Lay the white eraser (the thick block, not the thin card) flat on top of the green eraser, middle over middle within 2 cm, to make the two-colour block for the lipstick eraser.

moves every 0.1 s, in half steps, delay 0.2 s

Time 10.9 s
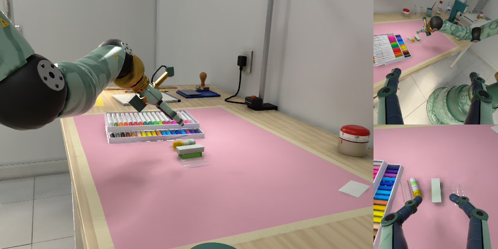C516 R497543419564571528540500409034t500477596i500522597e457517345 L395493436579549464469481407084t500550596i500451597e314499418

hold
hold
hold
hold
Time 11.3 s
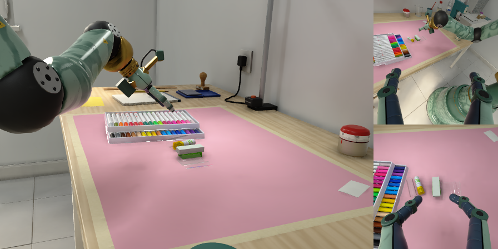C516 R493537418564571528540500408034t500477596i500522597e457518344 L395493436579549464469481407084t500550596i500451597e314499418

hold
hold
hold
hold
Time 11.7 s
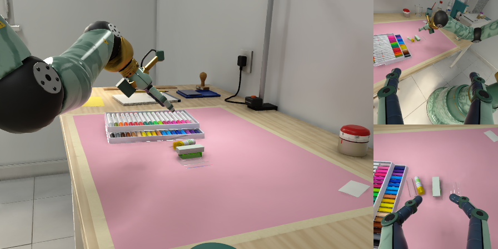C516 R493537418564571528540500408034t500477596i500522597e457518344 L395493436579549464469481407084t500550596i500451597e314499418

hold
hold
hold
hold
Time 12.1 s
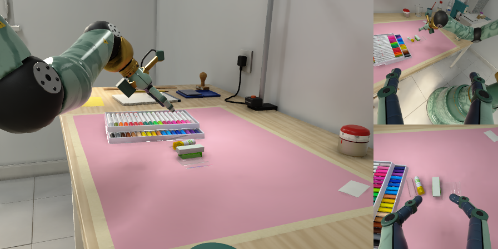C516 R493537418564571528540500408034t500477596i500522597e457518344 L395493436579549464469481407084t500550596i500451597e314499418

done
